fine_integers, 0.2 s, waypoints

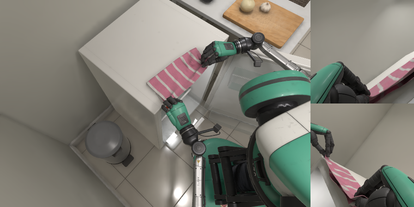R 217 -456 884, 67 10 -73, 72 11 68, 0, tips 15 42 124, 22 51 126, 5 49 126, -12 47 122, -28 49 109. L 378 -290 883, 33 -74 -59, -25 53 -81, 0, tips 13 -40 125, 21 -49 125, 5 -48 126, -13 -47 121, -28 -49 109. Camera 425 42 1637, 2 -40 -92, -100 5 -5
21738,-45645,88353,16571,19359,7568,0,1485,4161,12430,2201,5083,12585,497,4883,12560,-1243,4704,12156,-2786,4873,10872,37751,-29023,88333,-5649,25792,-13192,0,1345,-4029,12486,2141,-4899,12525,503,-4831,12579,-1280,-4738,12114,-2789,-4861,10919

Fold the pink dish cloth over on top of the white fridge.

20229,-45956,91838,16561,19364,7587,0,2190,8484,9648,1770,2352,11075,481,3543,11792,-1244,4703,12157,-2780,4922,10919,37224,-28370,92043,-5635,25820,-13177,0,2156,-8596,9578,1789,-2262,11036,498,-3504,11782,-1280,-4732,12115,-2779,-4937,10917
